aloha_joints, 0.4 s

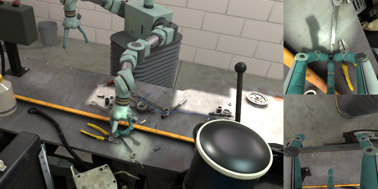R joints 113 25 -96 90 -107 115 117, 507 -106 122, 0 0 -100, 0 100 0, 142, tips 0 -82 147, 71 41 147, -71 41 147. L joints 91 12 90 35 66 89 -45, 659 548 -16, 22 17 -96, 84 46 27, 14, tips 0 16 133, 13 -7 133, -12 -6 132. Torso joints 175. Camera 1146 1161 796, -56 -57 -60, -75 65 9
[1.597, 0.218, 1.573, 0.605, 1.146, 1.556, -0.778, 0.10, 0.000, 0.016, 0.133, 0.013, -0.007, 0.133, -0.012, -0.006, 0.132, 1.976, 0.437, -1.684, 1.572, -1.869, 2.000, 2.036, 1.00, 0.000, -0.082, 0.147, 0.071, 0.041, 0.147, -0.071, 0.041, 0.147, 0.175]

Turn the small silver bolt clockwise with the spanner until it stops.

[1.594, 0.210, 1.569, 0.583, 1.145, 1.556, -0.766, 0.00, 0.000, 0.006, 0.125, 0.000, 0.001, 0.122, 0.000, 0.000, 0.123, 1.976, 0.437, -1.684, 1.571, -1.869, 2.000, 2.036, 1.00, 0.000, -0.082, 0.147, 0.071, 0.041, 0.147, -0.071, 0.041, 0.147, 0.175]
